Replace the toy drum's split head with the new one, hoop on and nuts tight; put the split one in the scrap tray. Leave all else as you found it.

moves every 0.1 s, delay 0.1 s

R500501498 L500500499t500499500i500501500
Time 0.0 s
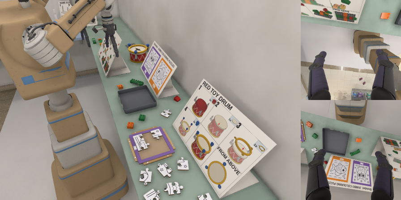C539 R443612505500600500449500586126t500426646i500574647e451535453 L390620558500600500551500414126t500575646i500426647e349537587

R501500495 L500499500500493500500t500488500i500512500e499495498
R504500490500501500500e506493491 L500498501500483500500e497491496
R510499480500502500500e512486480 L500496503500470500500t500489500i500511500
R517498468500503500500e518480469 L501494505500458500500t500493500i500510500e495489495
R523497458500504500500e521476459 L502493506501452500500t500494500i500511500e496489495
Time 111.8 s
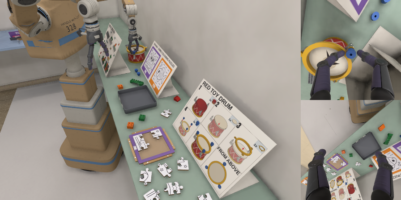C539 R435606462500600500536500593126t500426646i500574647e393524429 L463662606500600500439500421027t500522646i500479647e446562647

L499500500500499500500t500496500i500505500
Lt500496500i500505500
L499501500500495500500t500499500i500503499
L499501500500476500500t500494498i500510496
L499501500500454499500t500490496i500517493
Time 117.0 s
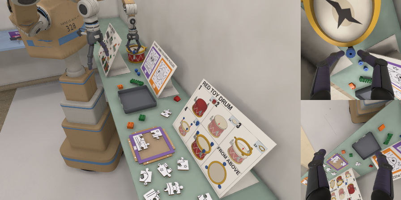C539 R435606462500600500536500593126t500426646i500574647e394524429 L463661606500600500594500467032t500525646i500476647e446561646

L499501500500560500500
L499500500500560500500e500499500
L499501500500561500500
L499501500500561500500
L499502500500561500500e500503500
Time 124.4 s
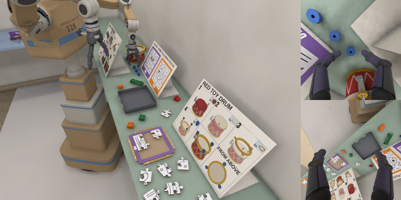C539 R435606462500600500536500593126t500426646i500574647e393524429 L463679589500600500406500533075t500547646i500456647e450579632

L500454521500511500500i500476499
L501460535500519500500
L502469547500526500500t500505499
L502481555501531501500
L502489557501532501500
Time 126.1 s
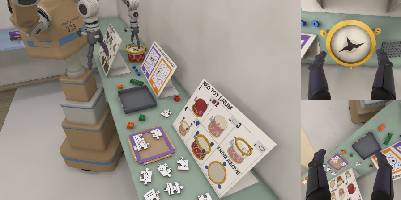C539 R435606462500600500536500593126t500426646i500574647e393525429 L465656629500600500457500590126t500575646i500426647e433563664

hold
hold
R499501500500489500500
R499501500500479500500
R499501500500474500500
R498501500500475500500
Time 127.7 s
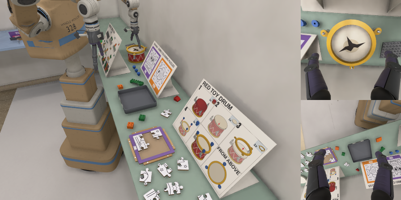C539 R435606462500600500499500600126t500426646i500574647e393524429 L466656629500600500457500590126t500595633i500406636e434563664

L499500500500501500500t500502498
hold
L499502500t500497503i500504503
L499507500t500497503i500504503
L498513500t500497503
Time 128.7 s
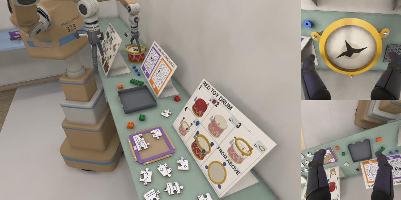C539 R435606462500600500499500600126t500426646i500574647e393524429 L465667629500600500457500591126t500597630i500403632e435569662

hold
L499501500
hold
Lt500495505i500507504
Lt500489509i500513508
Lt500490509i500512509
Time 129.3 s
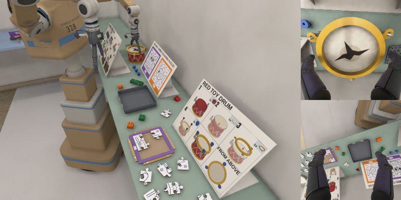C539 R435606462500600500499500600126t500426646i500574647e393524429 L465669629500600500457500591126t500596630i500404632e435569662

Lt500499501i500501500
Lt500498501i500505502
Lt500494503i500512505
L499500500t500485507i500522509
L499496500
L499491500i500519508
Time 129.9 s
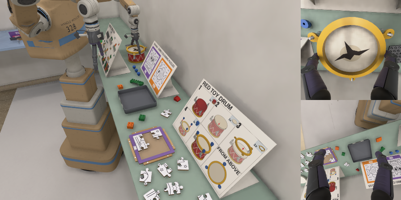C539 R435606462500600500499500600126t500426646i500574647e393524429 L465668629500600500457500591126t500587638i500415639e435569662

L499484497
L498477494t500489506
L496466488e500480499
L495456481e502475496
L494450477e504469491
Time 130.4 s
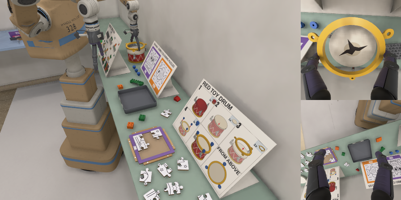C539 R435606462500600500499500600126t500426646i500574647e393525429 L465658627500600500457500590126t500587638i500415639e434564663

L494448476e504460486
L494446475e501453484
L493446475e498453482
L493446475e495453480
L494446476e492455479
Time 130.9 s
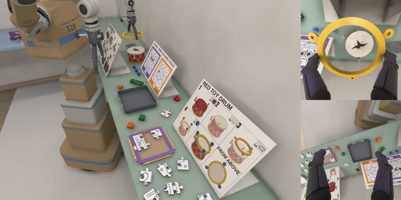C539 R435606462500600500499500600126t500426646i500574647e393524429 L462631615501600500457500590126t500587638i500415639e435544657

L494451478e489459479
L495456480e489466481
L496469485e492478486
L497481490
R499501501 L498491496
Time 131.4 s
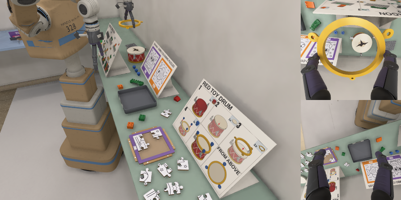C539 R435606462500600500499500600126t500426646i500574647e393524429 L459606604500600500457500590126t500587638i500415639e429524647

L499497499
hold
hold
hold
B500501501
B498507508
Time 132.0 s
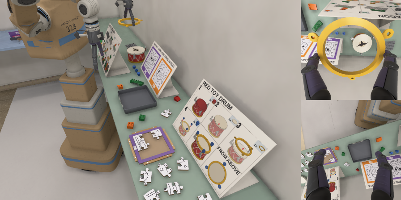C539 R435606462500600500499500600126t500426646i500574647e393524429 L459604603500600500457500590126t500587638i500415639e429524647

B493519523
B488531539
B484540551
B482544557
B482545558
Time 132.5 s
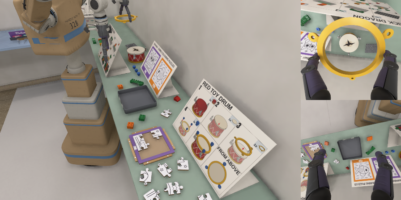C539 R442606490500600500484500599126t500426646i500574647e406524452 L446605634500600500445500583126t500587638i500415639e410524673

B483543555
B486535545
B491523530
B496512515
B499511514
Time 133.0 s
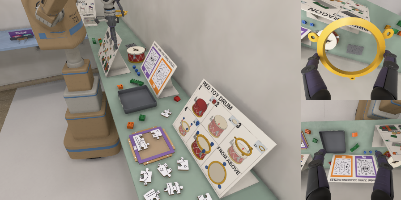C539 R445606518500600499471500596126t500426646i500574647e415524475 L429605661500600500434500575126t500587638i500415639e388524694

B500521526
B500535543
B500546556
B499550562
B499550563
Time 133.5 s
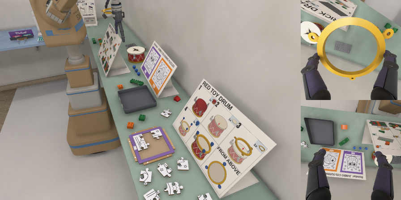C539 R451606552500600500456500590126t500426646i500574647e427524504 L412605690500600500423500563126t500587638i500415639e366524717

B499546558
B500536546
B500523528
hold
hold
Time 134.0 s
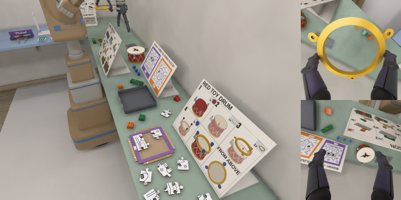C539 R451606582500600499444501583126t500426646i500574647e434524531 L393605713500600500415500552126t500587638i500415639e344524733

hold
hold
hold
hold
hold
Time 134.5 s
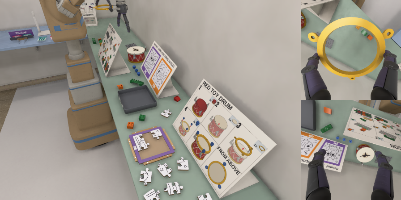C539 R451606581500600500444500583126t500426646i500574647e434524531 L394604713500600500415500552126t500587638i500415639e344524733

Rt500499499i500501499
Rt500493496i500508496
Rt500483490i500518491
Rt500477484i500524485
Rt500480484i500522485
hold
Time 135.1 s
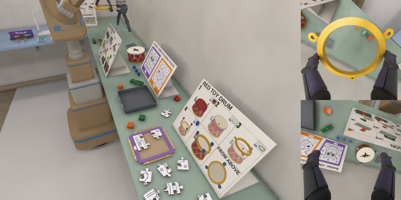C539 R451606581500600500444500583126t500410637i500589639e434524531 L394604712500600500415500552126t500587638i500415639e345524733

Lt500489505i500520508
hold
hold
R500505503t500501500i500499500
R502510509500501500500t500507505i500489508
R505519518500502500500t500505504i500495503
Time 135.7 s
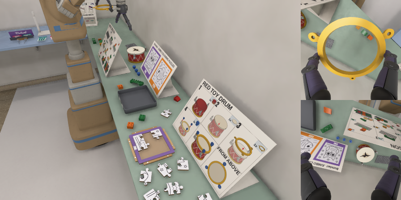C539 R451607581500600500444500583126t500399626i500602629e435525531 L394604712500600500415500552126t500587638i500416639e345524733

R507526525500502500500t500509507i500487509
R509534532500503499500t500519511i500470514
R510538537501504499500t500503502i500494503
R510539538501504499500t500494496i500509493
R511540538501504499500t500488493i500518489
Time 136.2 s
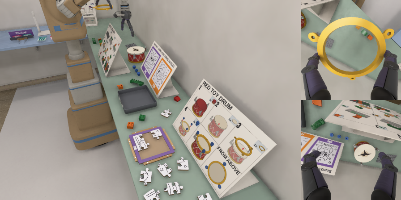C539 R456621595499600499448500586126t500416638i500578643e442532547 L394604713500600500415500552126t500587638i500416639e345524733

R511540538501504499500e507525543
R512541539501503499500
R511539538501503499500
R511540538501504499500i500502499
R510534533
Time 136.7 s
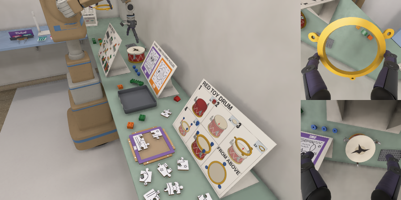C539 R462644618499600499455500589126t500404630i500594633e445551575 L394605713500600500415500552126t500587638i500416639e345524733

R508528527501502498500
R505521517501502499500
R502515508
R501508502
R500503500501500499500e502504498
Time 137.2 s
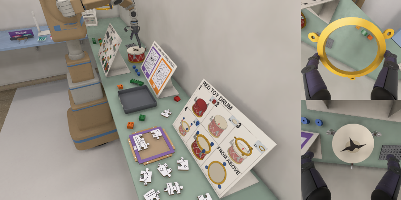C539 R465655628499600499458500591126t500404630i500596632e442560585 L394605713500600500415500552126t500587638i500416639e345524733

Re502503497
hold
hold
R499507501i500499501
R498515502t500504503i500493505
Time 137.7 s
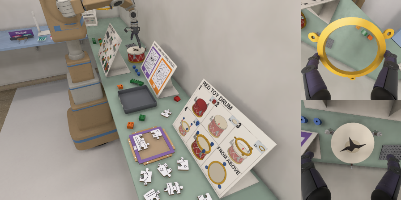C539 R466656628500600500458500591126t500404630i500596632e442561585 L394604713500600500415500552126t500587638i500416639e344524733

R498524503t500500501i500499500
R498530503500499499500t500506504i500490506
R498528502t500501500i500501499 Lt500488506i500518508
R499519500t500500499i500502499
R499510499t500498499i500505497
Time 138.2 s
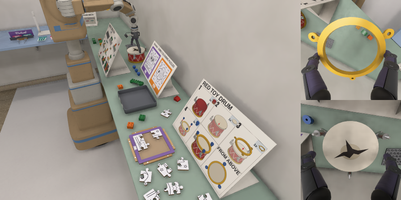C539 R465668630500600500457500590126t500408634i500590637e440570589 L394605713500600500415500552126t500587638i500416640e344524733

R500504499
Ri500501499
hold
Rt500506505i500495503
Rt500512509i500488508
Rt500512509
